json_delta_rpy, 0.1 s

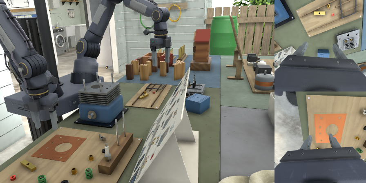R 277 -330 86, -2 3 -100, 96 27 -1, 59. L 505 221 214, 0 -1 -100, 29 96 -1, 89. Base. Camera 926 -806 462, -45 82 -34, 88 47 -5

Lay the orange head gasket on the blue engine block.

{"right": {"position": {"x": -0.4, "y": 0.0, "z": -4.9}, "rotation": {"roll": 0.0, "pitch": -0.2, "yaw": -1.0}}}
